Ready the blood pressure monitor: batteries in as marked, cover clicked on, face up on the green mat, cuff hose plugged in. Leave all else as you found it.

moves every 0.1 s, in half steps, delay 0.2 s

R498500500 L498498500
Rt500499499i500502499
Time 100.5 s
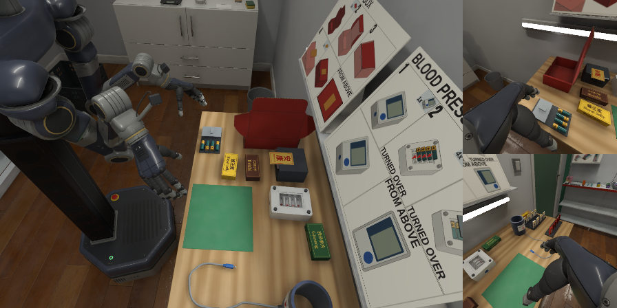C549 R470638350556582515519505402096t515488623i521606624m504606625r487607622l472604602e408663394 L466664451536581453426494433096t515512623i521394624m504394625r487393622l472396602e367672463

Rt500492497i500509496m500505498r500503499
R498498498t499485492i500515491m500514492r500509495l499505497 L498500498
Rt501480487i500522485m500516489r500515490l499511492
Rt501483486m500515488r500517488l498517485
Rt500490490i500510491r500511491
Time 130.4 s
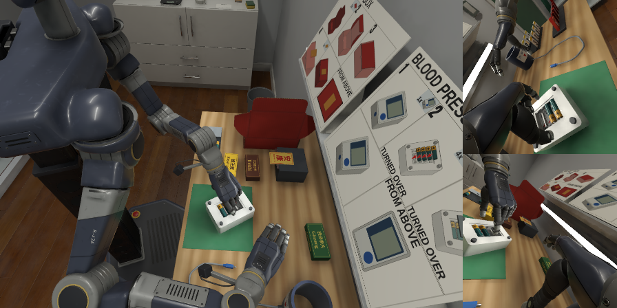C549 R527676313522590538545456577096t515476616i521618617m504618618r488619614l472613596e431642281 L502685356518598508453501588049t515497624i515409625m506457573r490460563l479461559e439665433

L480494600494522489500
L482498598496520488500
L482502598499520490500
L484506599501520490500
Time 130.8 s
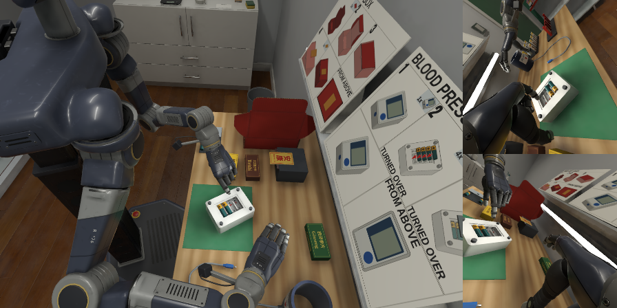C549 R527676313523590538545456577096t515476616i521618617m504618618r488619614l472613596e431642281 L499682376527596500467509594049t515497624i515409625m506457574r490460566l479461559e424670441

L484510599503518490500
L482514598505518491500
L481520596507516493500
L483524595509514495500
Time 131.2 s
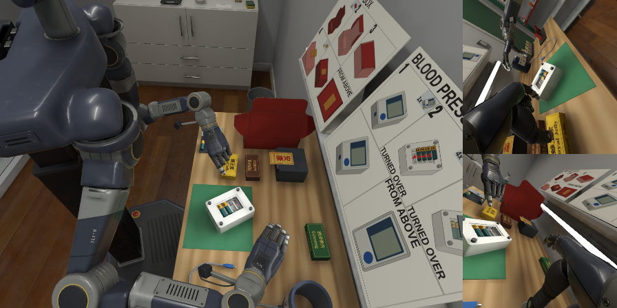C549 R527676313522590538545456577096t515476616i521618617m504618618r488619614l472613596e431642281 L496683398535594495482511598049t515497624i515409625m506457574r490460566l479461559e411672442

L483526595511514494500
L485526591511514492500
L486526585509514495500
L487528563507512495500
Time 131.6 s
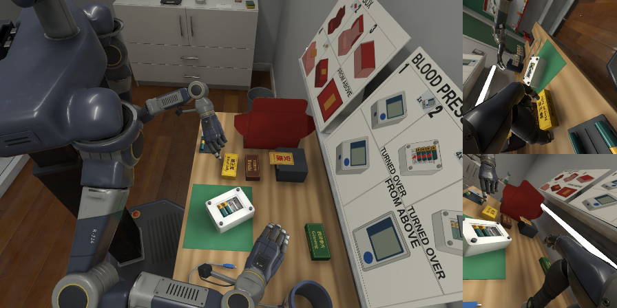C549 R527676313523590538545456577096t515476616i521618617m504618618r488619614l472613596e431642281 L493688419540592497494506600049t515497624i515409625m506457574r490460566l479461559e406672440

L492526540505508495500
L495516519
L497506507500502500500
hold
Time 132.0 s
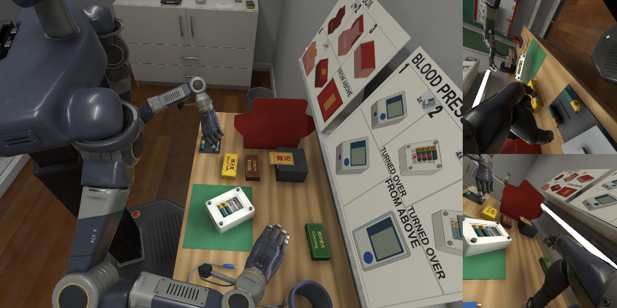C549 R527676313522590538545456577096t515476616i521618617m504618618r488619614l472613596e432642281 L491694433544590498503501600049t515497624i515409625m506457574r490460566l479461559e405672439

hold
L500510500502500502500t500495500i500505500
L500520498t500487500i500513500
L500522500502500500500t500487500i500513500
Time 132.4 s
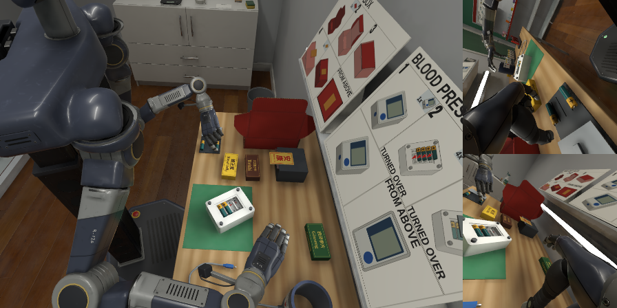C549 R527676313523590538545456577096t515476616i521618617m504618618r488619614l472613596e431642281 L490695434544590497504501600049t515497624i515409625m506457574r490460566l479461559e405672439

L498520500t500489500i500512500
L498512500t500498500i500505500
Lt501501500i500501500
Lt502496500i501505500m500500499r500500499l500500499
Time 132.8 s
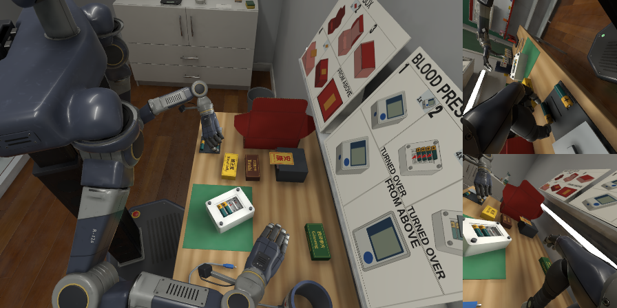C549 R527676313523590538545456577096t515476616i521618617m504618618r488619614l472613596e431642281 L491700434544590499504499600030t514485624i515423625m506457574r490460566l479461559e405672438

Lt501490499i501509499m500500497r500500497l500500497
Lt501489499i501510499l501500497
L498496500t501487498i501512498m500500497r500500497
L498476498i501513498m500500497r500500497l501499498
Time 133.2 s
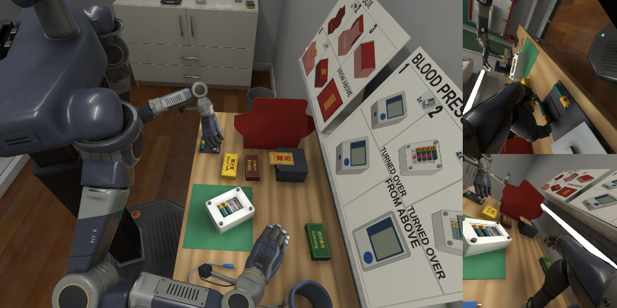C549 R527676313522590538545456577096t515476616i521618617m504618618r488619614l472613596e432642281 L491700433543590499504499600030t515485624i515424625m506457573r490460565l478461558e405672438

L499452494500498500500m500500497l501499498
L506444469501492504500m500500497r500500497l500500498
L512448442499488506500m500500497r500499497l500500498
L517462421499484506500
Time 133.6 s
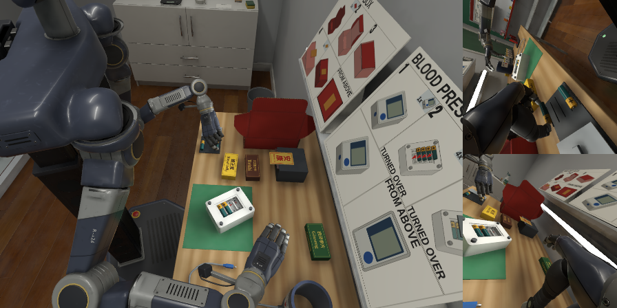C549 R527676313523590538545456577096t515476616i521618617m504618618r488619614l472613596e431642281 L491695433543590499504499600029t515484624i515424625m506457569r490460561l479460555e406672439

L519474408499480508500t500488499m500500497r500499498l500499498
L522478404497480508500
L522480402497480507500
L520486402497480508500t500487498i502512498m500499499r500499499l500499499
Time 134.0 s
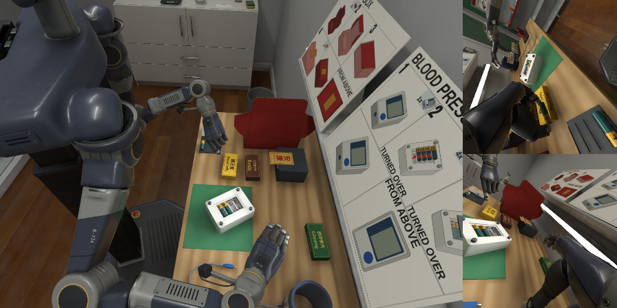C549 R527676313523590538545456577096t515476616i521618617m504618618r488619614l472613596e431642281 L495687416537593504491499600029t515484624i515424625m506457565r490459558l479460553e409672441

L520490402497480508500
L522492400497480507500
L520496400497480507500t501488498m500499499r499499499
L520500402495480507500
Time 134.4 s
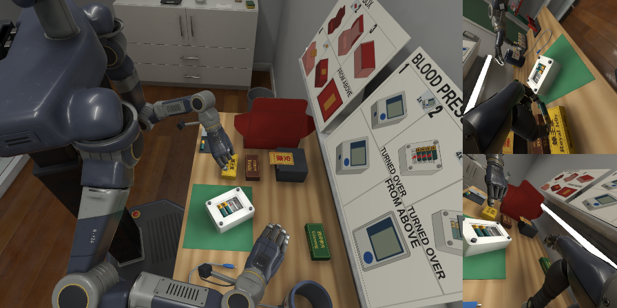C549 R527676313523590538545456578096t515476616i521618617m504618618r488619614l472613596e431642281 L499683394530595508476499597029t515484624i515425625m506456563r490458557l478458551e420671443

L522504402495480507500
L520506404497482508500
L520510412497482507500
L513522439497486505500
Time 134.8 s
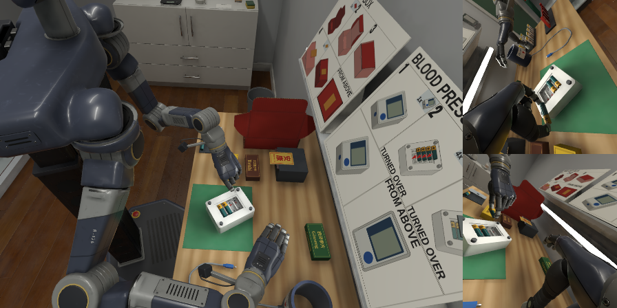C549 R527676313523590538545456578096t515476616i521618617m504618618r488619614l472613596e431642281 L504683374524597510464500593029t515484624i515425625m506455563r490458556l478458551e435667438

L506534471496490503500
L501524492
hold
hold
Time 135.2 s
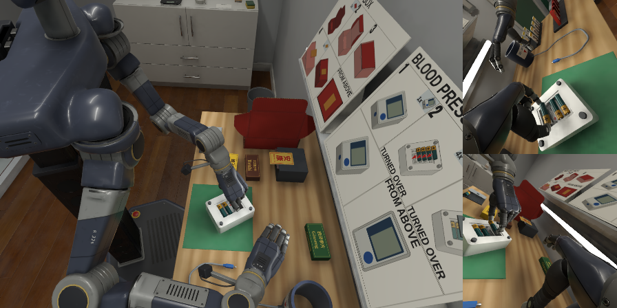C549 R528676313522590538545456577096t515476616i521618617m504618618r488619614l472613596e431642281 L507688357517598511452499588029t515484624i515425625m506455562r490458556l478458551e442663432

L498500502
L498500502500498500500
L501500504500494500500
L501500504500490500500
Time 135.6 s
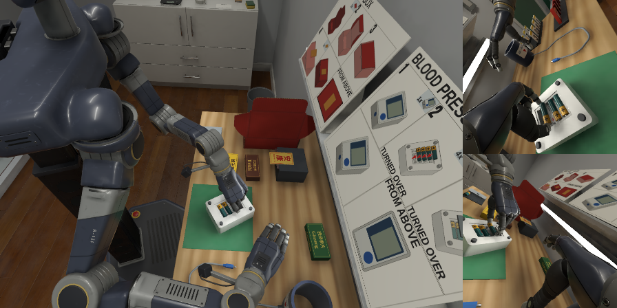C549 R527676313523590538545456577096t515476616i521618617m504618618r488619614l472613596e431642281 L507690357517598510452499588028t515483624i516425625m506455562r490458556l478458551e441664432

L501502504500492500500
L498504502
hold
hold
